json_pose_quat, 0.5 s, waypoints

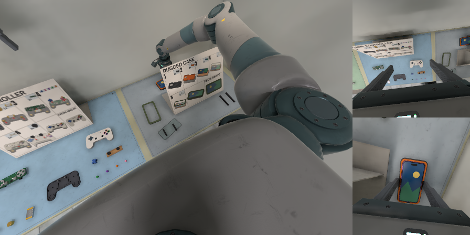R 708 -315 18, 0 0 -100, 100 6 0, 88. L 697 283 469, 0 0 -100, 0 -100 0, 128. Base. Head -32 63. Camera 111 -33 698, 38 -24 -89, -52 -85 0
{"right": {"position": [0.708, -0.315, 0.018], "rotation": [0.000, -0.685, -0.729, 0.001], "gripper": 0.088}, "left": {"position": [0.697, 0.283, 0.469], "rotation": [0.000, -1.000, 0.000, 0.001], "gripper": 0.128}, "base": [0.000, 0.000, 0.000], "head": [-0.550, 1.101]}

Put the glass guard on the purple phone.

{"right": {"position": [0.708, -0.311, 0.095], "rotation": [0.000, -0.682, -0.732, 0.001]}}
